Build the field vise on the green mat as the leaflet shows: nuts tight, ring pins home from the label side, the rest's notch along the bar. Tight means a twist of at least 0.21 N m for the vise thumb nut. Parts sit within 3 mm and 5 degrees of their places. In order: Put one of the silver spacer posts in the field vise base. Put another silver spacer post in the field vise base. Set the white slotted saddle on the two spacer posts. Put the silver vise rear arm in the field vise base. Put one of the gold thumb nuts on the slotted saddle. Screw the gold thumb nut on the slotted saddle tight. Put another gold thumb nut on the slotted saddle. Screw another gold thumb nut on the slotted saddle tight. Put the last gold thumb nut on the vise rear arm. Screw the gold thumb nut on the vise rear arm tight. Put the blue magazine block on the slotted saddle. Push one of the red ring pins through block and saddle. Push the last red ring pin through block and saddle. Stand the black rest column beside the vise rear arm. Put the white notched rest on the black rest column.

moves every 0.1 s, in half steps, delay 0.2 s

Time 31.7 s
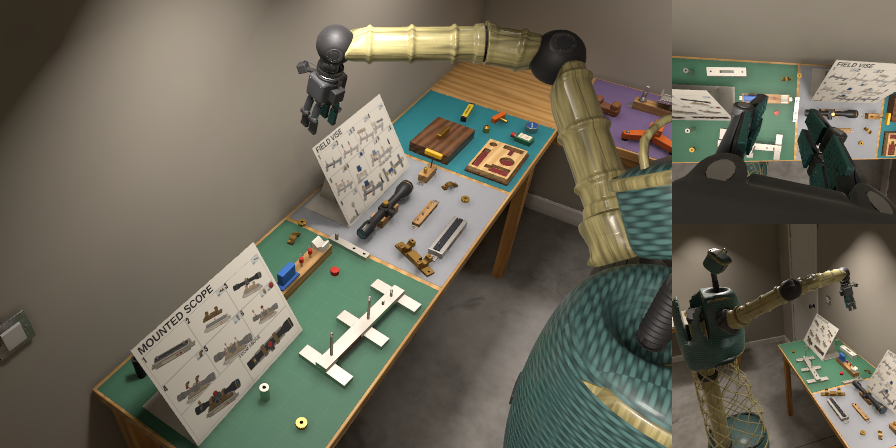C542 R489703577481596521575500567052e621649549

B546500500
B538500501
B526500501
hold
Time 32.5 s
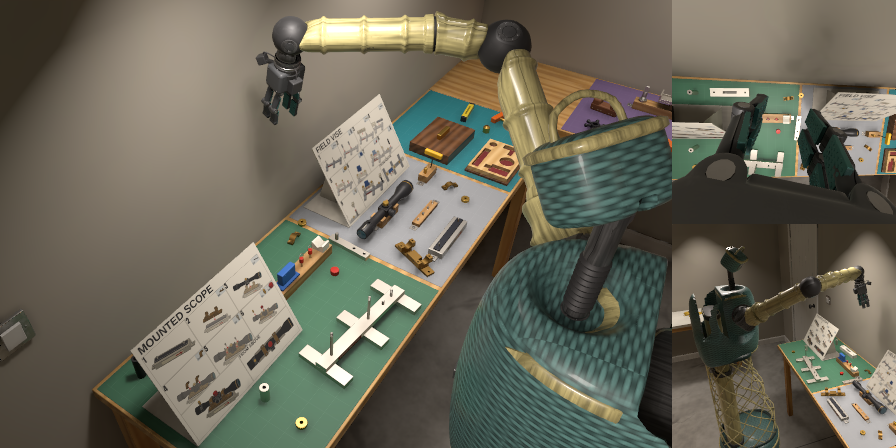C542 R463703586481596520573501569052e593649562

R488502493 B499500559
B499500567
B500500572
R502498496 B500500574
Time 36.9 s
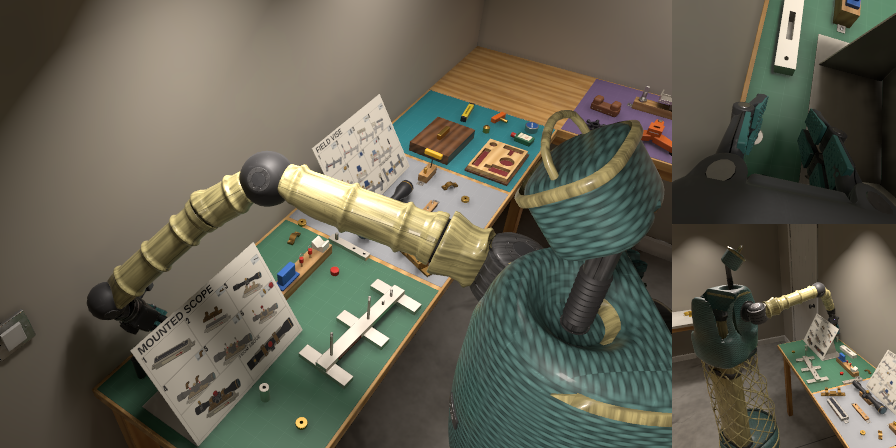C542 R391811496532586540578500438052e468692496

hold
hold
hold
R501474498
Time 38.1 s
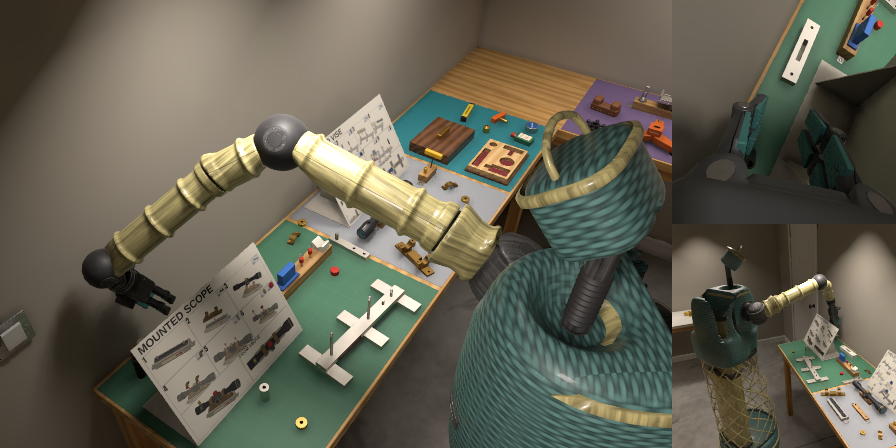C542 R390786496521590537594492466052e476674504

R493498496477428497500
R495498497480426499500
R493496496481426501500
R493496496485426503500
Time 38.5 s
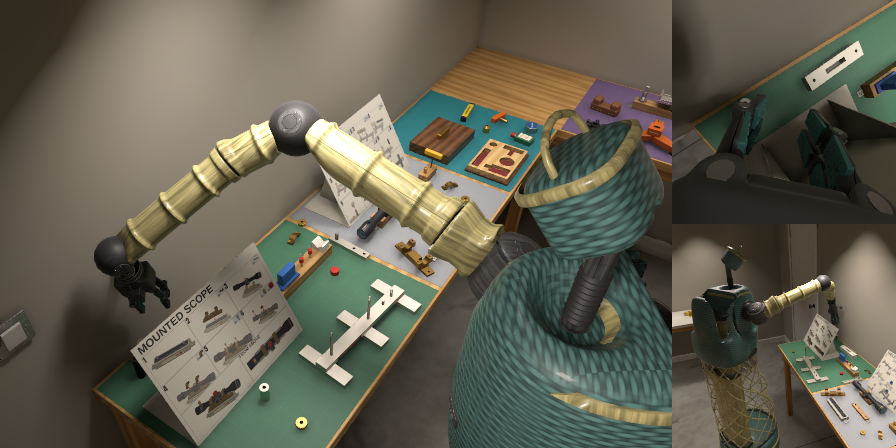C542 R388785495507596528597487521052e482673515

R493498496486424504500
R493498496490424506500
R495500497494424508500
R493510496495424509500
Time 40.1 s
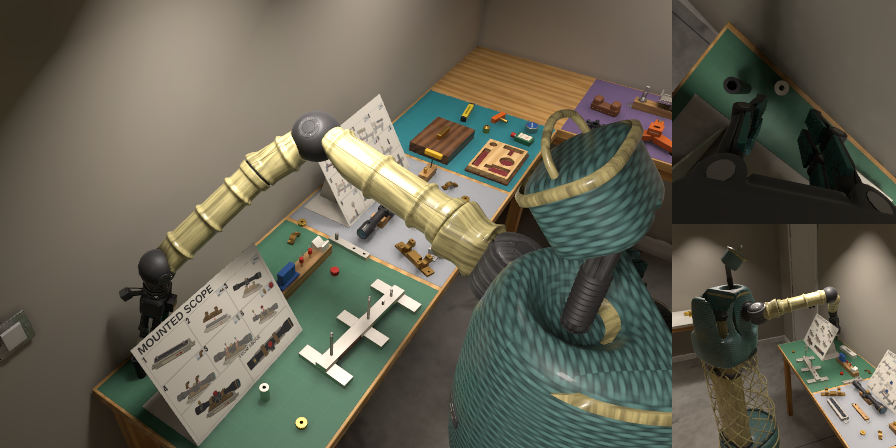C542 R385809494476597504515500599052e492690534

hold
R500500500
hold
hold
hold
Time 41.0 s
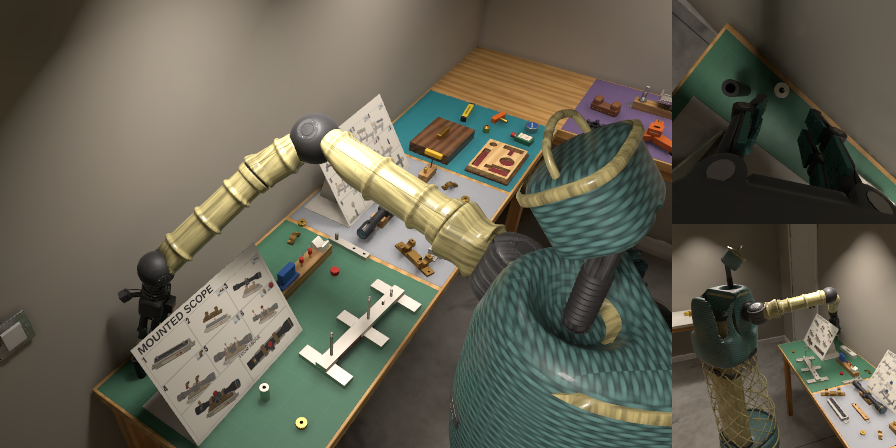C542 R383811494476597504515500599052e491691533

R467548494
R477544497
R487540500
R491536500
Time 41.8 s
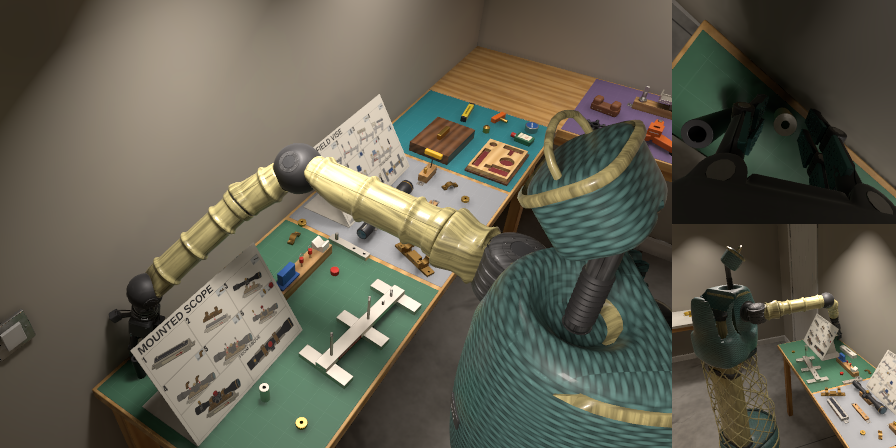C542 R374829493476597505516499599051e482705523

hold
hold
R494504499
hold
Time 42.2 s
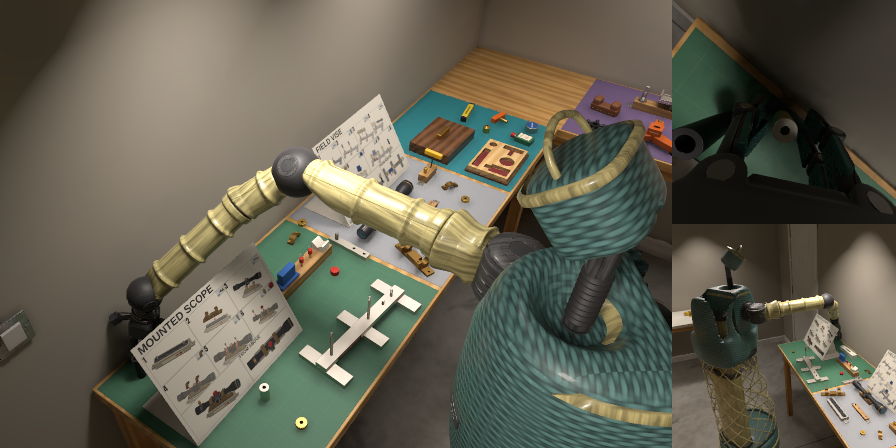C542 R373831493476597505516499599050e481707522

hold
hold
R498500499498498499460
R501498498498498499460
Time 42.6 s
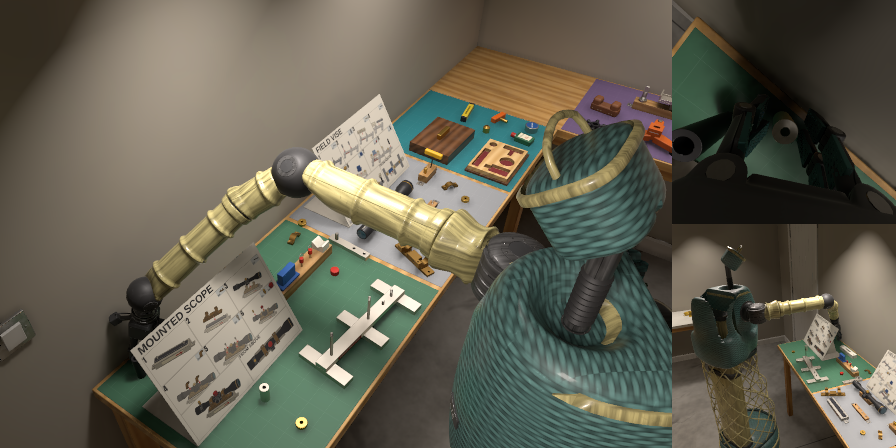C542 R373831493476597505516499599050e481707522

R501498498500498500460
R504494497500498500471
R506478497500500500500
R509458496
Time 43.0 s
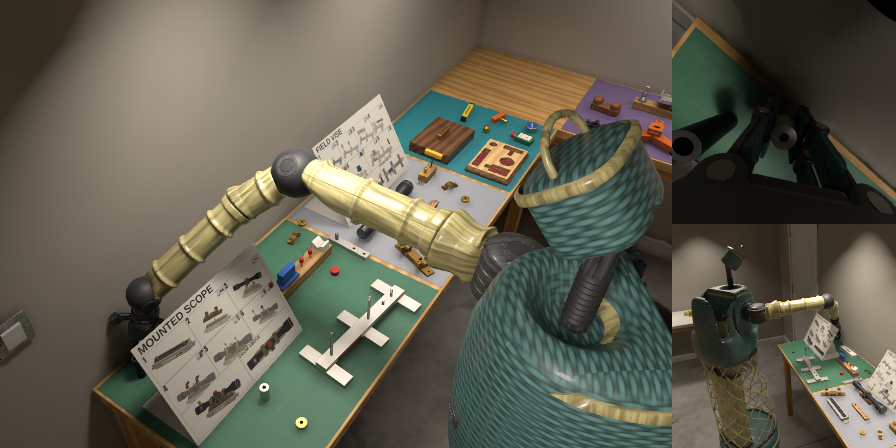C542 R373831493477597504515500599022e481707523

R511432492
R514410487
R511396488500500500500
R506390492
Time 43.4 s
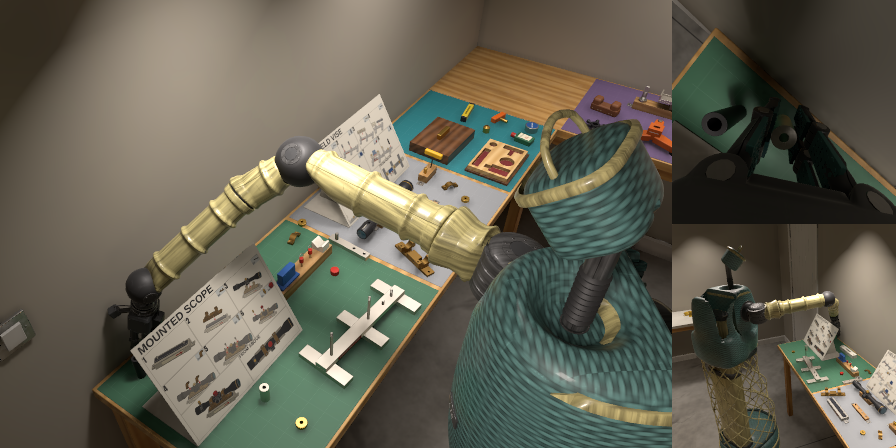C542 R375820492476597504516500599022e483702525

R504388497
R501388498
R499388497e521444507
R499386497
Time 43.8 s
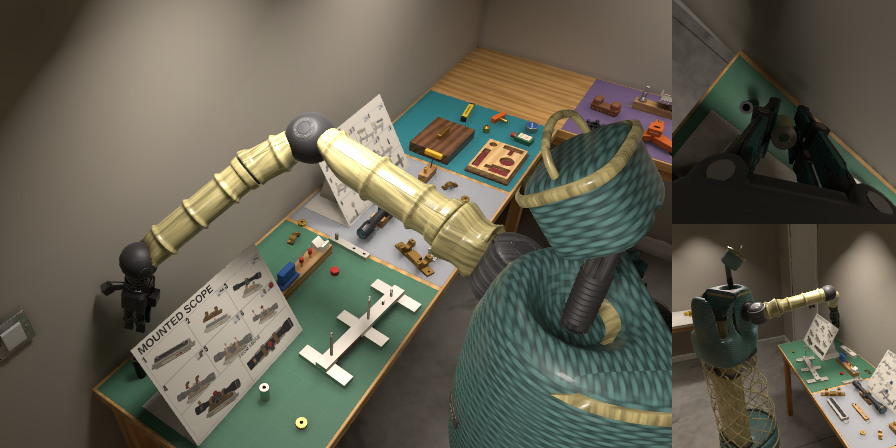C542 R377797491476597504516500599022e489689530

R500386496
R506388494
R515392485
R528398474
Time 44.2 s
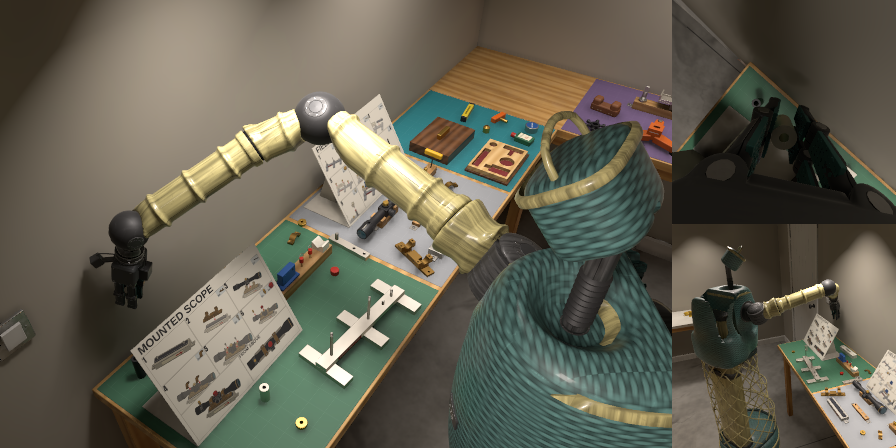C542 R377770490476597504516500599022e496675533

R548414458
R564432444501498498500
R575460436
R581484430
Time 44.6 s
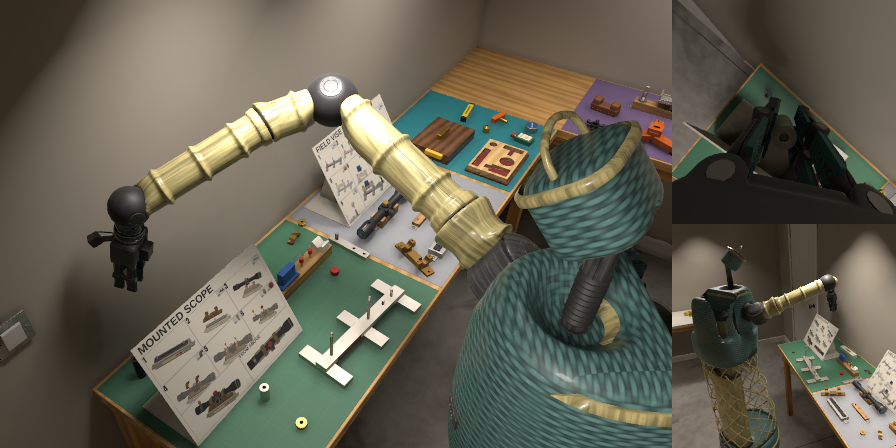C542 R385754484476597504515500599022e501667535

R582508428
R582520428498498499500
R584526429
R585530430
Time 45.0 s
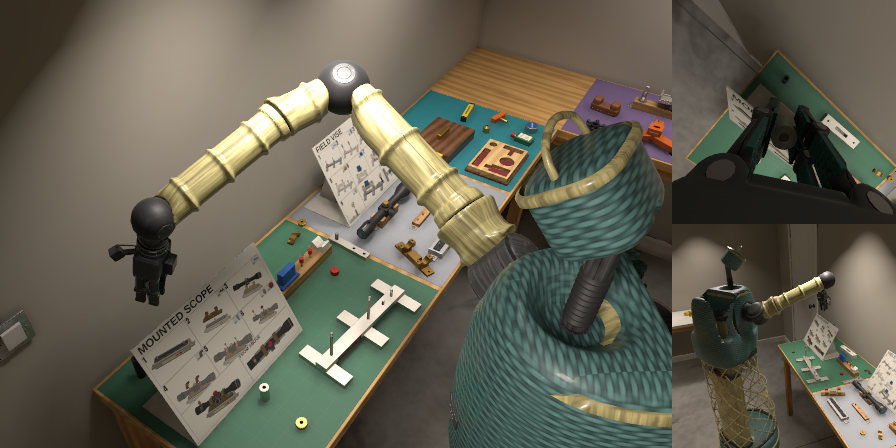C542 R404752467476597504514500599022e507660537

R584532429
R581532430
R581532430500498500500
R581532430
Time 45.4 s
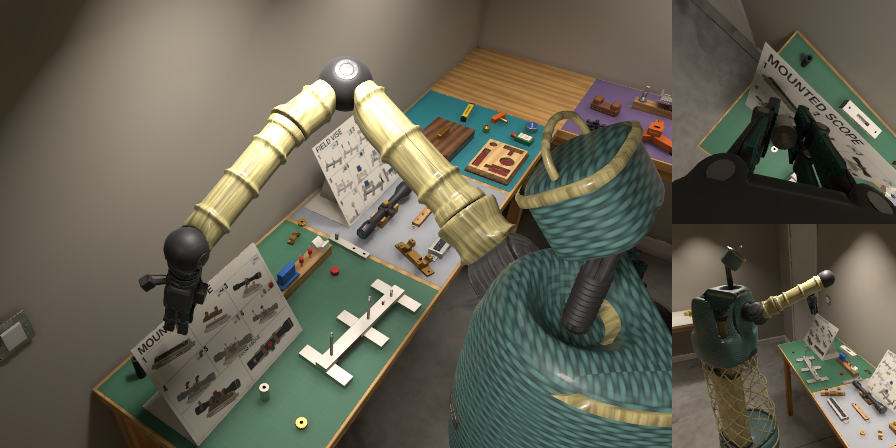C542 R420758454476597504514500599022e508658536

R581530430
R583530431
R583532431499498497500
R580532432
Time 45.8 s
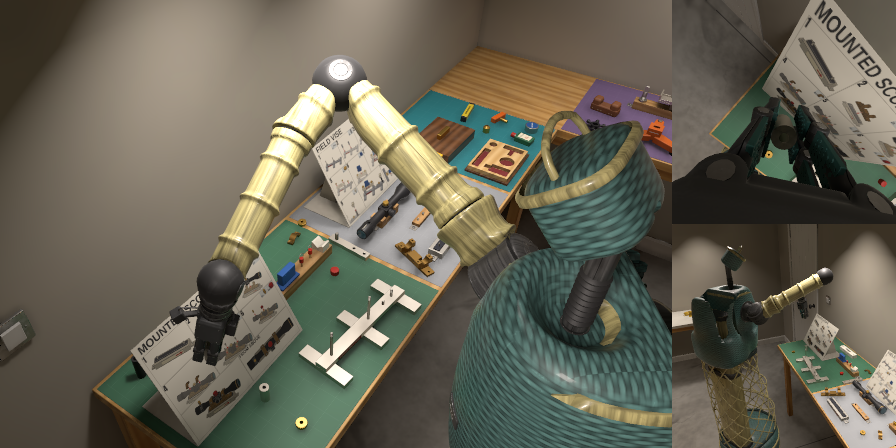C542 R439766438475597504513499599022e503655530

R580532432498498499500
R580532432
R576534434e454506446
R570534442e454512446
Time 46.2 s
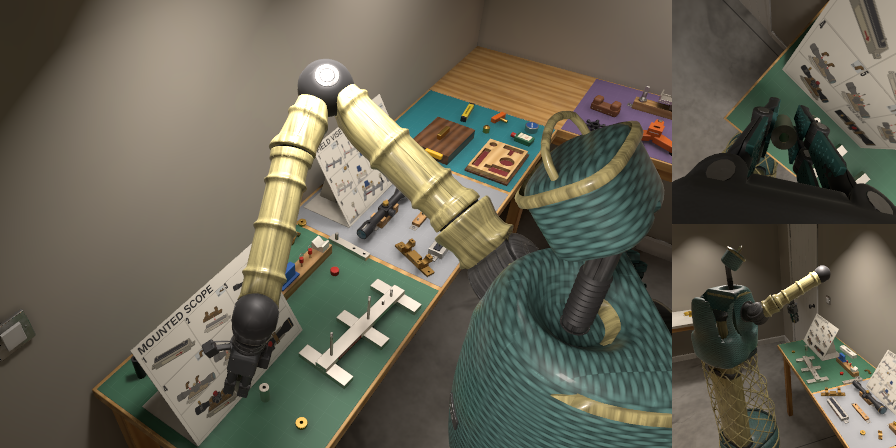C542 R454773425476597503512500599022e498654523

R550532459
R527528476
R512518491
R504506497500498500500
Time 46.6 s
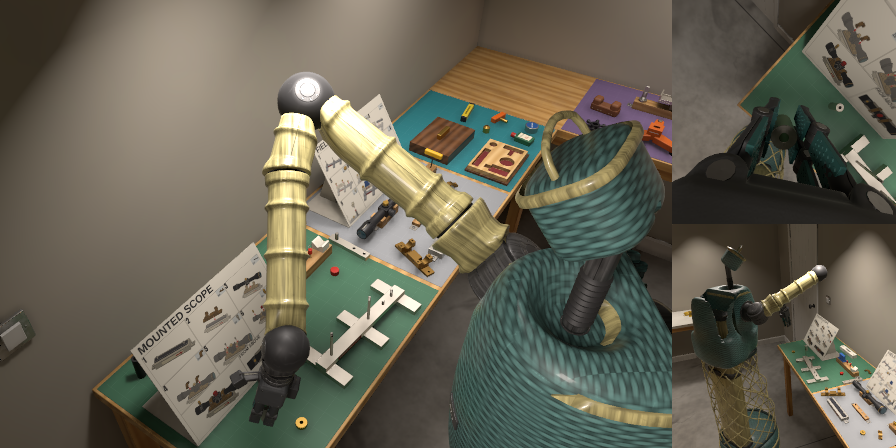C542 R467780414476597504512499599022e488655511

hold
R500498500
hold
hold
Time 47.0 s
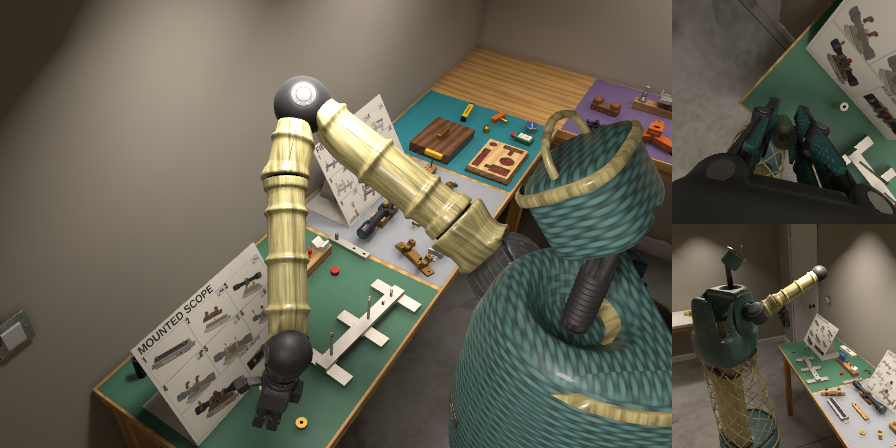C542 R468782414476597503511500599022e487656510

hold
R499500502
hold
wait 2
B500500497
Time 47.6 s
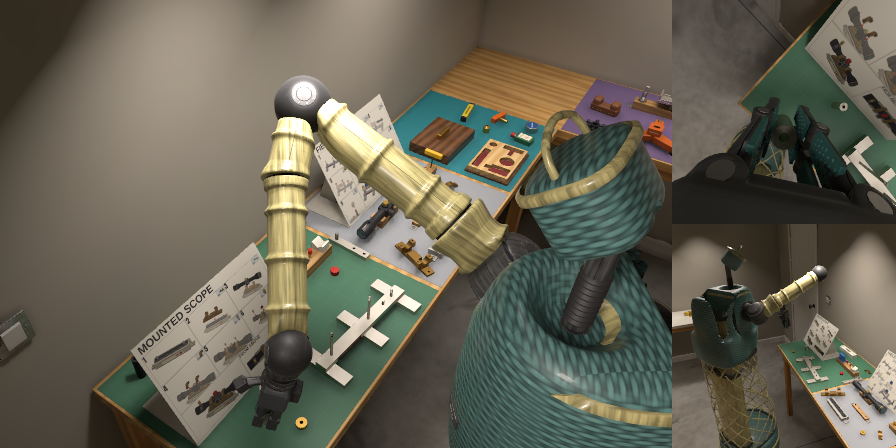C542 R468782414476597503511499599022e487656510

B500500488
B500500475
R501498503 B500500461
R502498505 B500500449
B500500439
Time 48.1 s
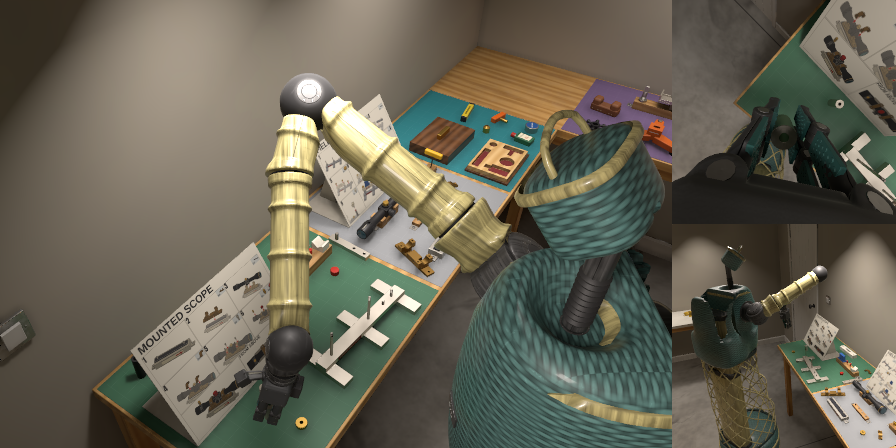C542 R468782419476597504515499599022e491656514

R502500501500502500500 B500500431
B500500427
B500500425
B500500426
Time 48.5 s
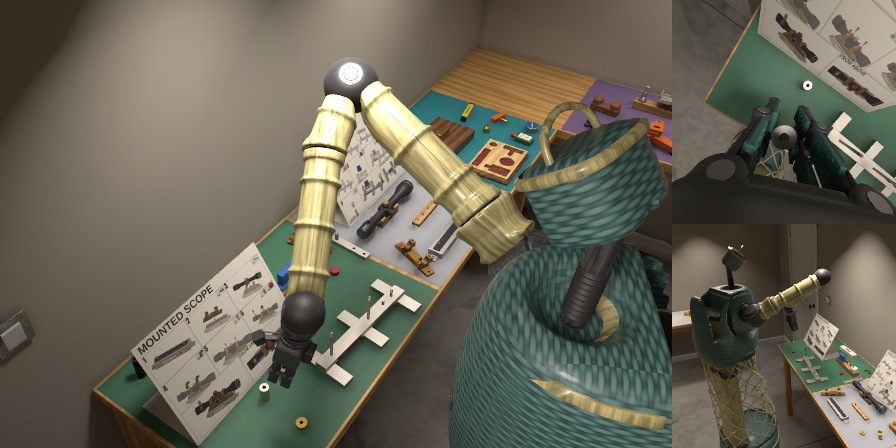C542 R477782447478597509535499593022e523656538

B500500429
R501498498 B500500436
B500500445
B500500456
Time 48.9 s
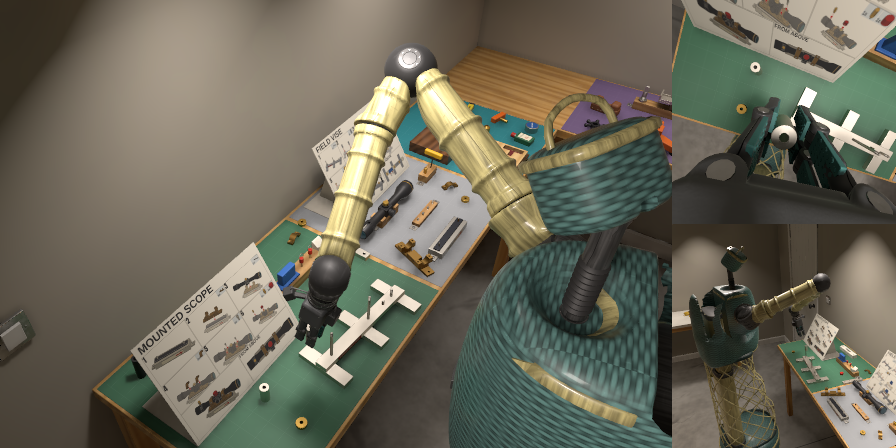C542 R492782474480597513555500584022e555656552

R497500496 B500500468
B500500482
hold
R497500496
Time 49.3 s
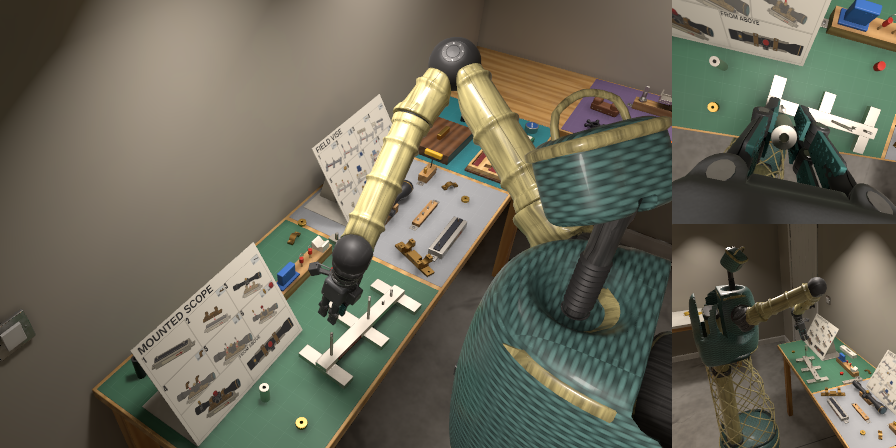C542 R502782486482597516564500577022e570656556

hold
R498498499
R500498500
hold
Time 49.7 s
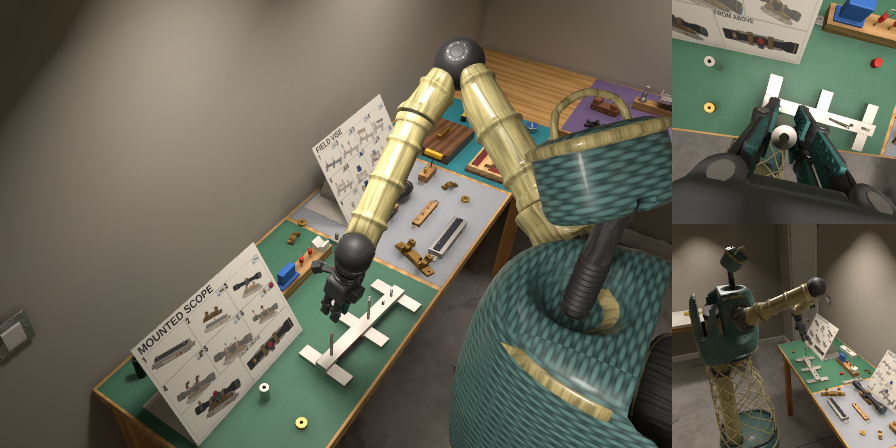C542 R502782486482597516565499576022e571656556

hold
R498522499
R498544499
R497552501
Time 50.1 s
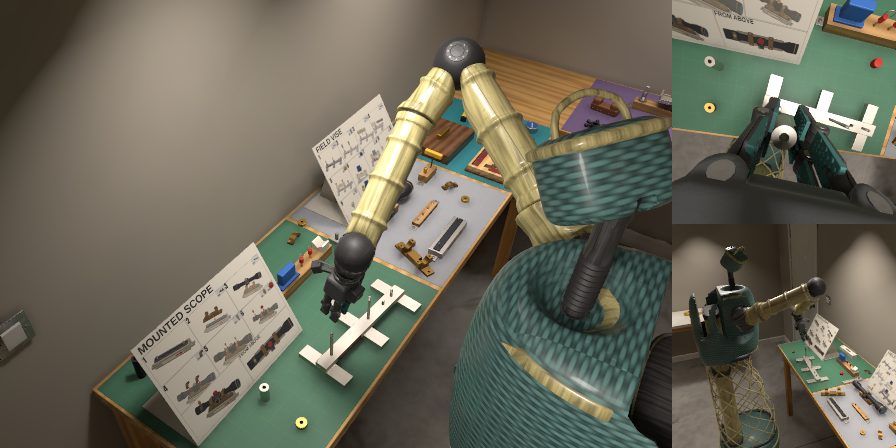C542 R502782486482597516565499576022e571656556

R497548501499500502500
R500536500
R503524499
R501516498e494518503
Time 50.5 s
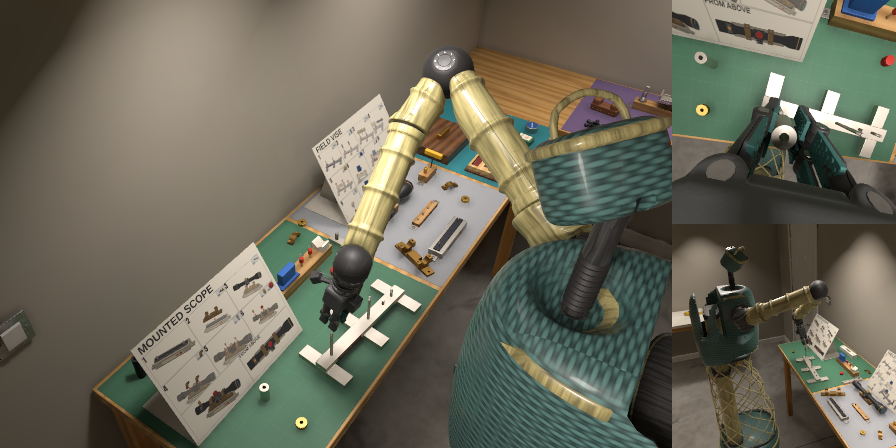C542 R502792487482597516565499576022e565662556

R498510499
R500504500
hold
R501500498
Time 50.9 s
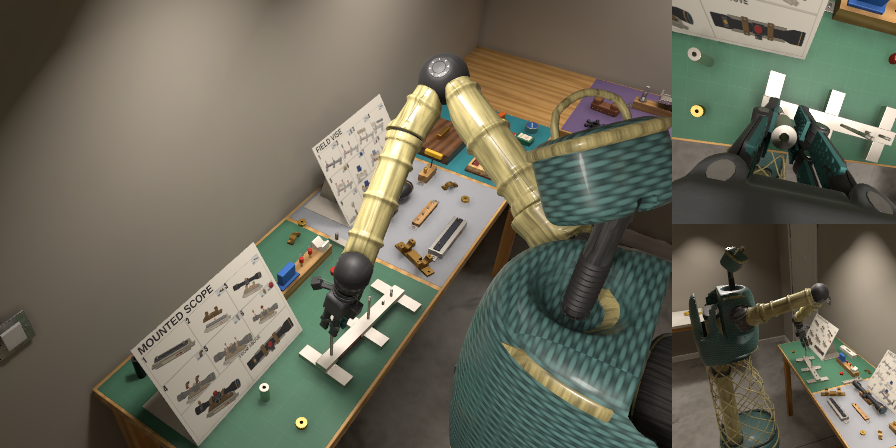C542 R502796487482597516565500576022e564666557

hold
hold
hold
R501500498
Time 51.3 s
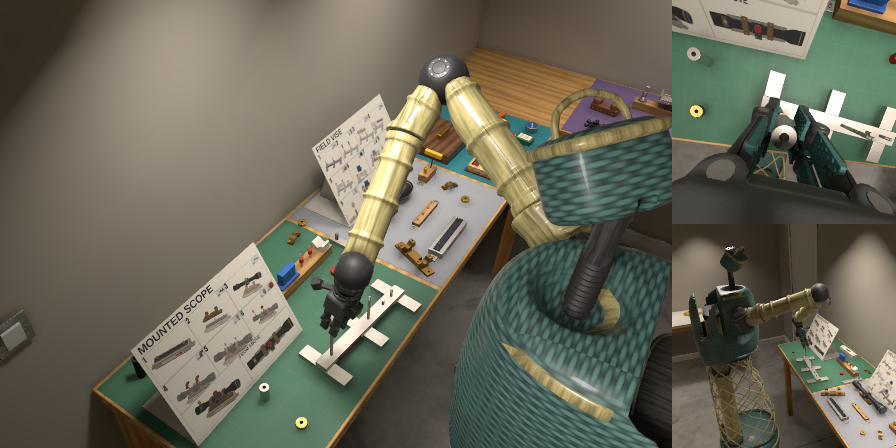C542 R502796487481597516565500576022e564666557

hold
hold
hold
R495502502498500499500
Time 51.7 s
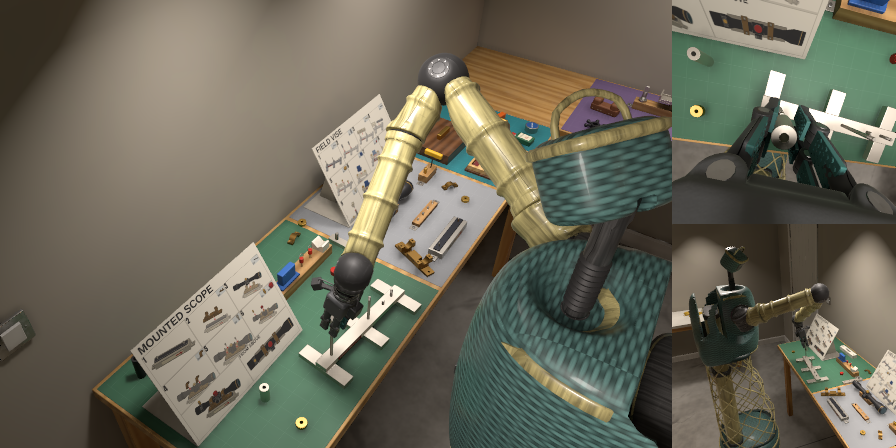C542 R502796487481597516565500576022e564666557

R491502504
R493502505496500498500
R496502503
R497500501
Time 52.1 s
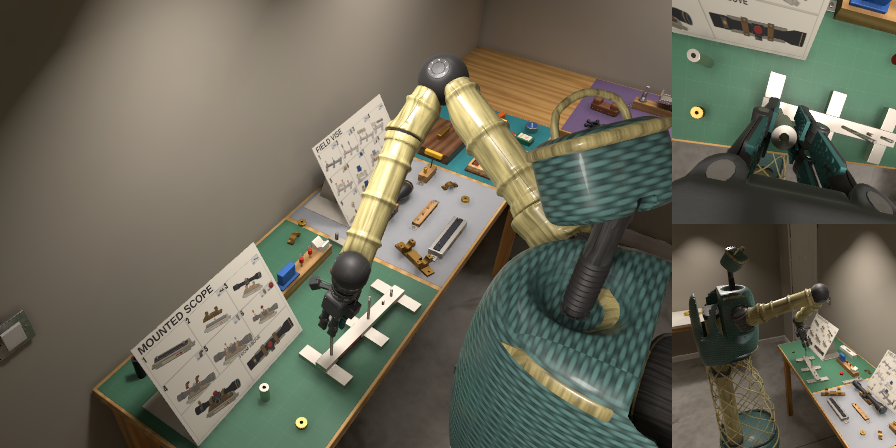C542 R501797487482597515565500576022e564667557

hold
R498500499
R500500500501500498500
R500500500
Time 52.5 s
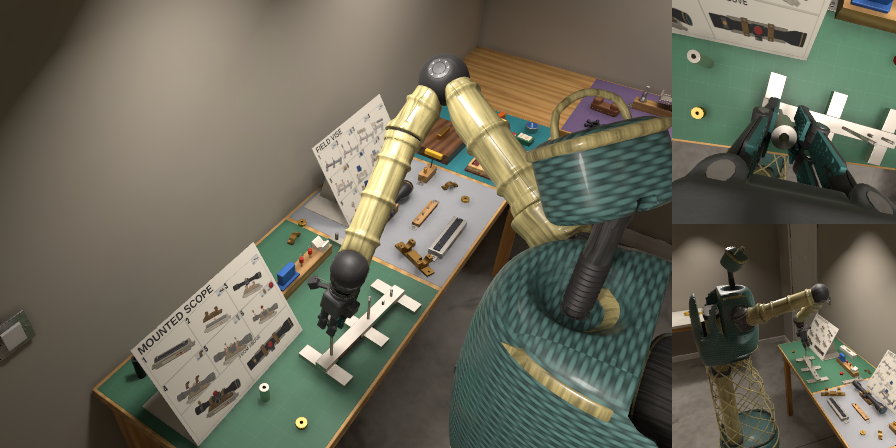C542 R500797488482597514565501576022e564667558

hold
hold
R500500500
R500504500
R500508500
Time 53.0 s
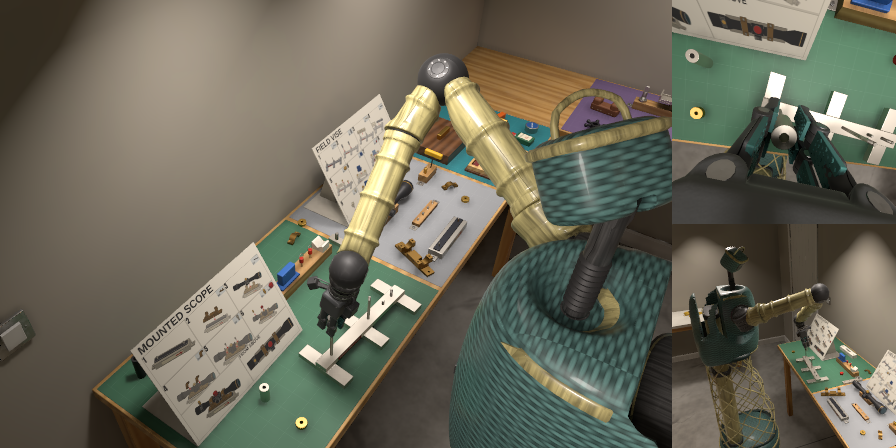C542 R500797488483598514565500576022e564667557

R498510499499500497500
R498510499
R500510500
R501508498
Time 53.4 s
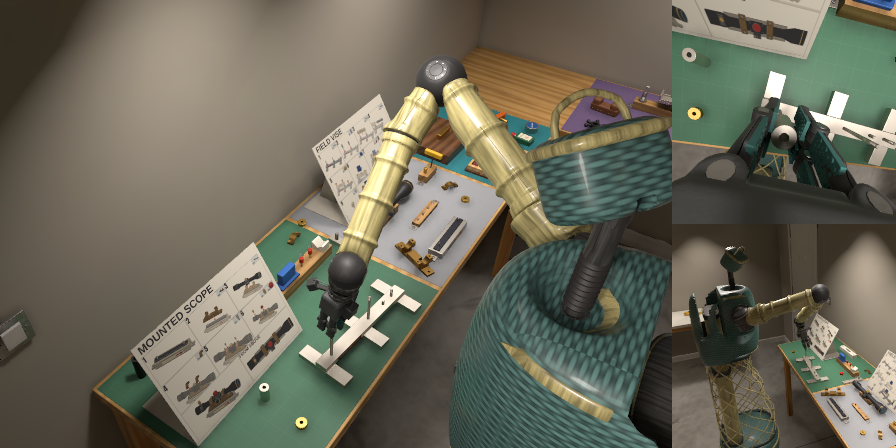C542 R500799488484598514565500576022e562668557

R501508498
R500510500
R500510500
R501510498
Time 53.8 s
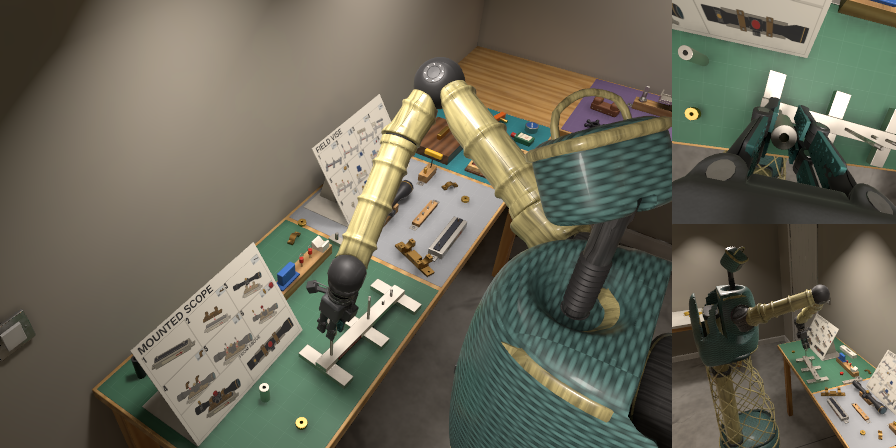C542 R500801488484598514565500576022e562669557

R501510498
R501510498
R500510500e498514504
R500510500
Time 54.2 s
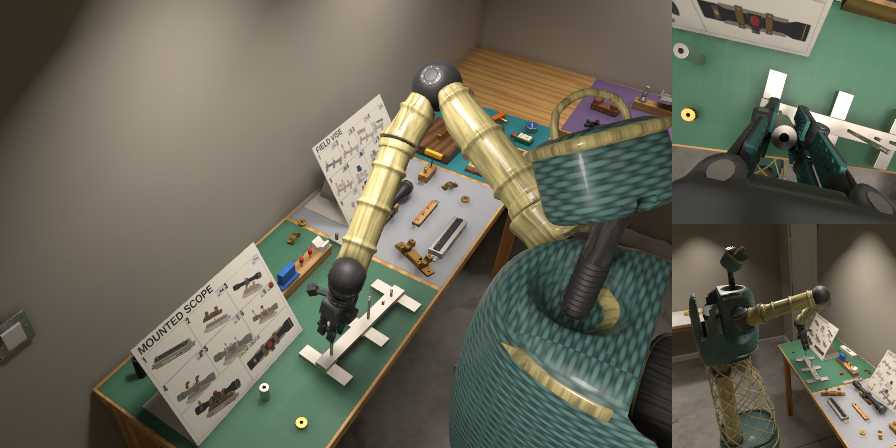C542 R500804488484598514565500576022e560671557

R500500500500500500500
hold
hold
hold
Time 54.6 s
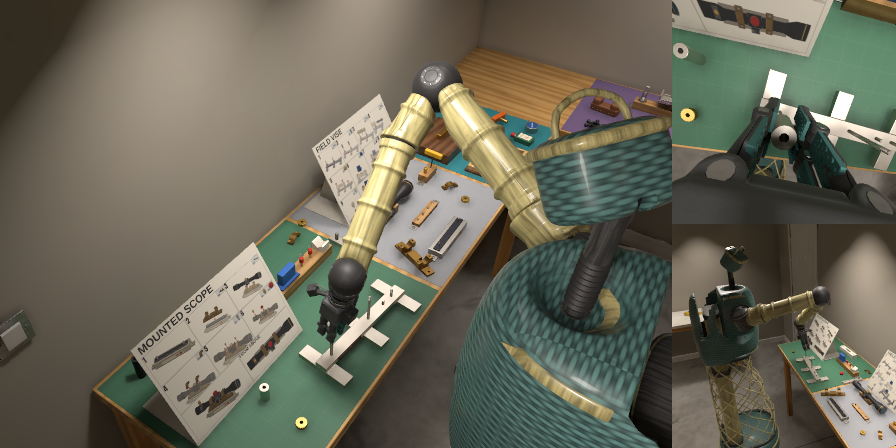C542 R500804488484598514564500576022e561671558

hold
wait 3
R499498497
hold
R500498500
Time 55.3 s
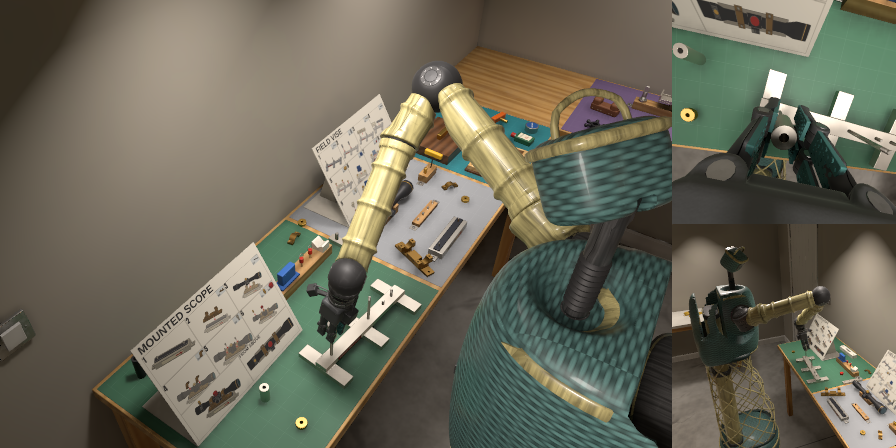C542 R500804488484598514565500576022e561671558

R501500503
R503500504
hold
R503500499
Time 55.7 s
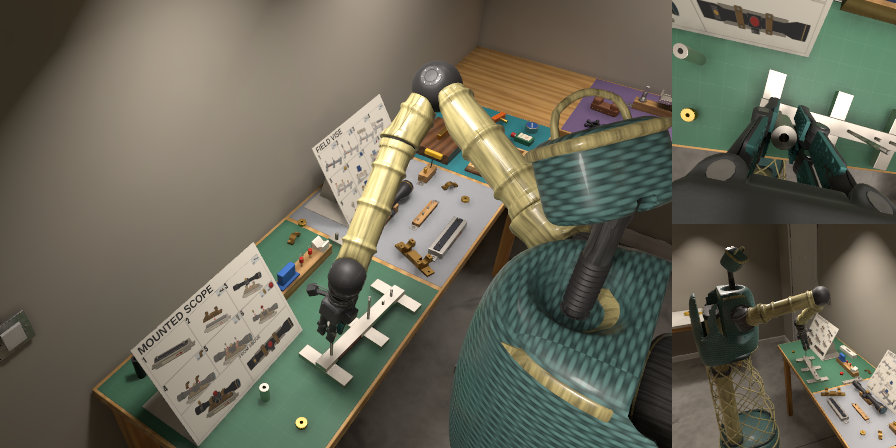C542 R500803488484598514565500576022e561671558

R504500497
R503502495
hold
R501502498
